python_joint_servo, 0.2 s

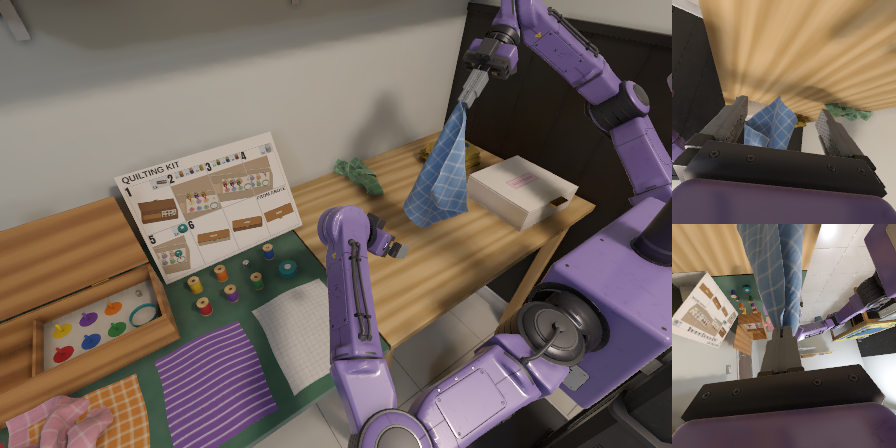R joints 124 20 99 61 0 -110 -6, 470 24 426, -14 69 -71, -98 -20 0, 2. L joints 101 94 95 122 -26 -85 -21, 419 267 166, 21 -68 -71, 96 29 0, 94. Torso joints 589. Base. Camera 11 646 717, 63 -39 -67, -54 -84 -2
right.servo_j([2.162, 0.345, 1.736, 1.072, -0.001, -1.912, -0.099])
right.gripper.move(0.002)
left.servo_j([1.771, 1.643, 1.652, 2.129, -0.457, -1.477, -0.371])
left.gripper.move(0.094)
torso.move(0.589)
base.move(0.000, 0.000, 0.000)

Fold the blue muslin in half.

right.servo_j([2.161, 0.347, 1.736, 1.075, -0.003, -1.910, -0.100])
right.gripper.move(0.003)
left.servo_j([1.770, 1.644, 1.649, 2.130, -0.459, -1.474, -0.374])
